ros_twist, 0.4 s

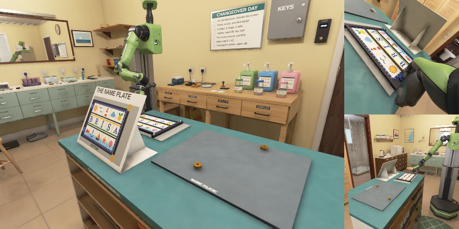R 431 -489 24, 3 0 -100, 38 -93 1, 16, tips 16 24 107, 17 68 107, 6 43 74, -10 40 66. Base. Camera 1313 -1171 367, -63 71 -32, 75 66 -3

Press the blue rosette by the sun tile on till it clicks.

twist: {linear: {x: 0.014, y: -0.031, z: 0.035}, angular: {x: -0.03, y: 0.05, z: -0.12}}
gripper: {position: 0.019}
thumb: {thumb_x: 0.000, thumb_y: 0.000, thumb_z: 0.000}
index: {index_x: -0.003, index_y: 0.004, index_z: 0.001}
middle: {middle_x: 0.000, middle_y: 0.000, middle_z: 0.000}
ring: {ring_x: 0.000, ring_y: 0.000, ring_z: 0.000}
cmd_vel: {linear: {x: 0.000, y: 0.000}, angular: {z: 0.002}}
